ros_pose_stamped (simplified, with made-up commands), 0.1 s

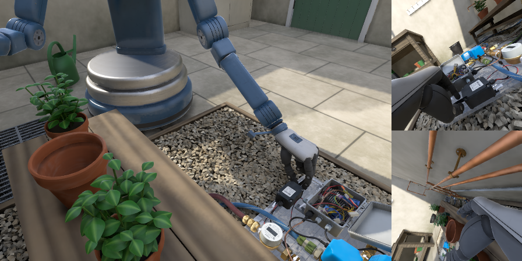R 832 -105 553, 2 100 1, 91 -1 -42, 136, tips 21 -16 175, 30 148 177, 6 149 178, -18 150 173, -40 147 146. L 653 779 92, 30 20 -93, -63 -69 -35, 3, tips 22 -49 176, 23 -84 177, 9 -64 90, -14 -61 79, -31 -60 72. Camera 1295 485 775, -80 -10 -59, -11 99 -2
right_pose: {position: {x: 0.8316, y: -0.1053, z: 0.5528}, orientation: {x: -0.596, y: -0.375, z: -0.387, w: 0.596}}
right_gripper: {position: 0.1363}
right_thumb: {thumb_x: 0.0212, thumb_y: -0.0155, thumb_z: 0.1753}
right_index: {index_x: 0.0299, index_y: 0.1485, index_z: 0.1770}
right_middle: {middle_x: 0.0056, middle_y: 0.1492, middle_z: 0.1779}
right_ring: {ring_x: -0.0178, ring_y: 0.1497, ring_z: 0.1727}
right_little: {little_x: -0.0399, little_y: 0.1470, little_z: 0.1459}
left_pose: {position: {x: 0.6535, y: 0.7794, z: 0.0919}, orientation: {x: -0.913, y: 0.364, z: -0.105, w: 0.151}}
left_gripper: {position: 0.0031}
left_thumb: {thumb_x: 0.0218, thumb_y: -0.0495, thumb_z: 0.1756}
left_index: {index_x: 0.0229, index_y: -0.0841, index_z: 0.1773}
left_middle: {middle_x: 0.0092, middle_y: -0.0636, middle_z: 0.0896}
left_ring: {ring_x: -0.0142, ring_y: -0.0613, ring_z: 0.0793}
left_little: {little_x: -0.0313, little_y: -0.0598, little_z: 0.0723}

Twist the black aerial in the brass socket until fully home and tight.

right_pose: {position: {x: 0.8318, y: -0.1055, z: 0.5526}, orientation: {x: -0.596, y: -0.374, z: -0.388, w: 0.596}}
left_pose: {position: {x: 0.6536, y: 0.7789, z: 0.0922}, orientation: {x: -0.922, y: 0.368, z: -0.083, w: 0.088}}
left_gripper: {position: 0.0000}
left_thumb: {thumb_x: 0.0221, thumb_y: -0.0517, thumb_z: 0.1751}
left_index: {index_x: 0.0229, index_y: -0.0826, index_z: 0.1773}
left_middle: {middle_x: 0.0091, middle_y: -0.0636, middle_z: 0.0895}
left_ring: {ring_x: -0.0144, ring_y: -0.0617, ring_z: 0.0790}
left_little: {little_x: -0.0305, little_y: -0.0591, little_z: 0.0731}
